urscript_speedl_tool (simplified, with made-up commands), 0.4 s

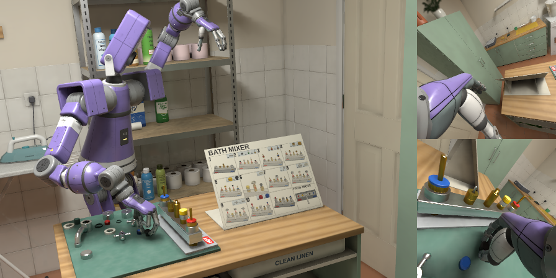R -256 665 1428, 0 100 0, 96 0 -27, 17, tips 16 30 124, 23 63 125, 6 62 125, -10 40 60. L 2 88 2011, 0 100 0, -84 0 55, 96, tips 15 12 123, 21 -106 124, 4 -106 125, -13 -107 122. Base. Camera 704, -2 24 97, 100 7 0

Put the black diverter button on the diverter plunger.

right: speedl(in_tool([0.079, 0.046, -0.117, 0.00, 0.00, 0.34]), a=5)
right: rq_move(248)
right: set_thumb([-0.001, 0.005, -0.001])
right: set_index([0.000, 0.000, 0.000])
right: set_middle([0.001, -0.004, -0.001])
right: set_ring([0.000, 0.002, -0.004])
left: speedl(in_tool([0.000, 0.000, 0.000, 0.00, 0.00, 0.00]), a=5)
left: rq_move(0)
left: set_thumb([0.000, 0.000, 0.000])
left: set_index([0.000, 0.000, 0.000])
left: set_middle([0.000, 0.000, 0.000])
left: set_ring([0.000, 0.000, 0.000])
set_base([0.000, 0.000, 0.000])
